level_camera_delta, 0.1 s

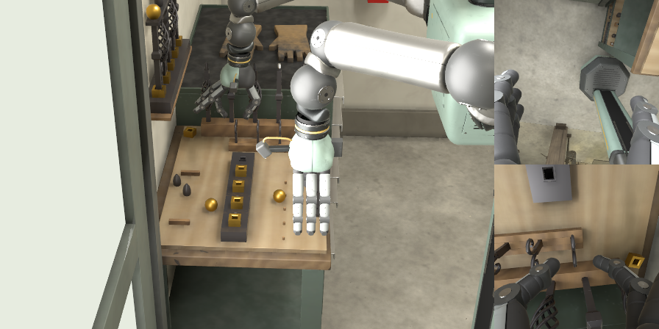R -40 1043 1965, -8 100 -1, -100 -8 5, 39, tips 0 -29 145, 23 102 129, 0 27 147, -23 102 129. L 106 842 1238, 0 100 0, 3 0 100, 126, tips 0 76 145, 23 -74 147, 0 -74 147, -23 -74 147. Base. Camera 2025, 0 52 85, 100 1 0

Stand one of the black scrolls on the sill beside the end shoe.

R500508500500500500495t500503500i500499501m500496500r500500500 L500500500500500500500
